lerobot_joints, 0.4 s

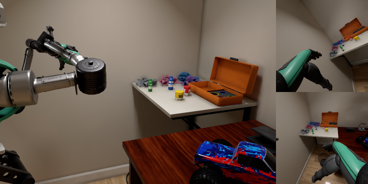R joints 101 27 -72 125 52 -96 130, 447 63 262, 28 57 -77, 90 -44 0, 96, tips 15 -12 123, 21 106 124, 4 106 125, -13 107 122, -28 104 102. L joints 37 17 12 131 20 -90 2, 538 294 258, 56 0 -83, -83 0 -56, 96, tips 15 12 123, 21 -106 124, 4 -106 125, -13 -107 122, -28 -104 102. Torso joints 233. Base. Camera -49 -977 498, 63 71 -31, 75 -66 1
{"right_j1.pos": 101.2, "right_j2.pos": 27.0, "right_j3.pos": -71.8, "right_j4.pos": 125.2, "right_j5.pos": 51.6, "right_j6.pos": -95.9, "right_j7.pos": 130.4, "right_grip.pos": 100, "right_thumb_x.pos": 15.0, "right_thumb_y.pos": -12.1, "right_thumb_z.pos": 123.1, "right_index_x.pos": 21.1, "right_index_y.pos": 105.7, "right_index_z.pos": 124.2, "right_middle_x.pos": 4.0, "right_middle_y.pos": 106.4, "right_middle_z.pos": 125.3, "right_ring_x.pos": -12.5, "right_ring_y.pos": 106.7, "right_ring_z.pos": 121.6, "right_little_x.pos": -28.1, "right_little_y.pos": 104.4, "right_little_z.pos": 102.2, "left_j1.pos": 36.8, "left_j2.pos": 16.9, "left_j3.pos": 11.7, "left_j4.pos": 130.6, "left_j5.pos": 20.4, "left_j6.pos": -89.8, "left_j7.pos": 2.2, "left_grip.pos": 100, "left_thumb_x.pos": 15.1, "left_thumb_y.pos": 12.0, "left_thumb_z.pos": 123.1, "left_index_x.pos": 21.1, "left_index_y.pos": -105.7, "left_index_z.pos": 124.2, "left_middle_x.pos": 4.0, "left_middle_y.pos": -106.2, "left_middle_z.pos": 125.3, "left_ring_x.pos": -12.5, "left_ring_y.pos": -106.9, "left_ring_z.pos": 121.5, "left_little_x.pos": -28.1, "left_little_y.pos": -104.4, "left_little_z.pos": 102.2, "t1.pos": 233.0, "forward.pos": 0.0, "left.pos": 0.0, "turn_left.pos": 0.0}

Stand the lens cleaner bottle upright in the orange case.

{"right_j1.pos": 101.2, "right_j2.pos": 27.0, "right_j3.pos": -71.8, "right_j4.pos": 125.2, "right_j5.pos": 51.6, "right_j6.pos": -95.9, "right_j7.pos": 130.4, "right_grip.pos": 100, "right_thumb_x.pos": 14.9, "right_thumb_y.pos": -12.0, "right_thumb_z.pos": 123.1, "right_index_x.pos": 21.1, "right_index_y.pos": 105.6, "right_index_z.pos": 124.2, "right_middle_x.pos": 3.9, "right_middle_y.pos": 106.3, "right_middle_z.pos": 125.3, "right_ring_x.pos": -12.6, "right_ring_y.pos": 106.7, "right_ring_z.pos": 121.6, "right_little_x.pos": -28.2, "right_little_y.pos": 104.3, "right_little_z.pos": 102.2, "left_j1.pos": 36.7, "left_j2.pos": 16.9, "left_j3.pos": 11.8, "left_j4.pos": 130.6, "left_j5.pos": 20.4, "left_j6.pos": -89.8, "left_j7.pos": 2.2, "left_grip.pos": 100, "left_thumb_x.pos": 15.1, "left_thumb_y.pos": 12.0, "left_thumb_z.pos": 123.1, "left_index_x.pos": 21.1, "left_index_y.pos": -105.7, "left_index_z.pos": 124.2, "left_middle_x.pos": 4.0, "left_middle_y.pos": -106.2, "left_middle_z.pos": 125.3, "left_ring_x.pos": -12.5, "left_ring_y.pos": -106.9, "left_ring_z.pos": 121.5, "left_little_x.pos": -28.1, "left_little_y.pos": -104.4, "left_little_z.pos": 102.2, "t1.pos": 233.0, "forward.pos": 76.0, "left.pos": 75.2, "turn_left.pos": -4.7}
